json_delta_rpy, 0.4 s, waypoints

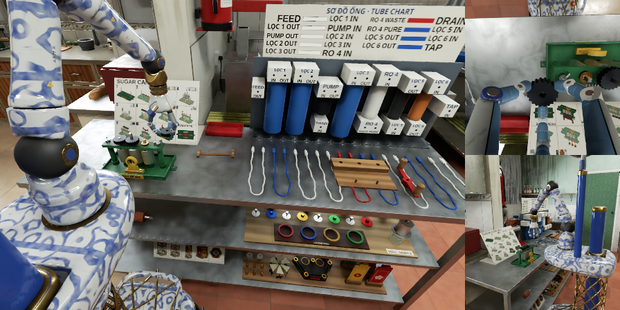R 433 -116 189, 0 -1 -100, 52 86 -1, 43, tips 0 -29 146, 25 15 146, -26 16 146. Base. Camera -315 -447 649, 80 9 -59, 11 -99 0

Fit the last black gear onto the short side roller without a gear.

{"arm": {"position": {"x": -2.3, "y": 76.6, "z": -3.2}, "rotation": {"roll": 0.1, "pitch": 0.3, "yaw": 24.6}, "grip": 0.20, "thumb": {"thumb_x": 0.0, "thumb_y": 12.8, "thumb_z": -4.6}, "index": {"index_x": -15.9, "index_y": -8.9, "index_z": -6.6}, "middle": {"middle_x": 16.4, "middle_y": -9.8, "middle_z": -6.8}}, "base": {"forward": 0.0, "left": 0.1, "turn_left": 0.0}}
